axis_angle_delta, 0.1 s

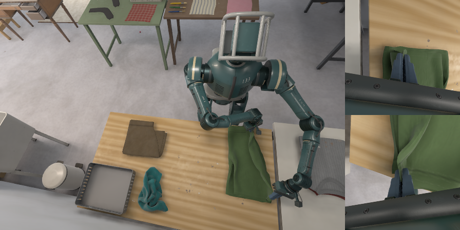R 231 193 861, 7 16 -98, 51 -85 -10, 3. L 640 289 885, 41 -37 -83, -19 -93 32, 2. Base. Camera 715 -148 2035, -41 -17 -90, -15 98 -11

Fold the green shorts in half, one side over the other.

right position: -0.1 0.5 -1.3; rotation: 0.07 -0.15 0.99 4.8; gripper: 0.0
left position: 0.1 0.9 -2.5; rotation: -0.89 0.46 0.00 2.1; gripper: 0.0
base: 0.0 0.0 0.0
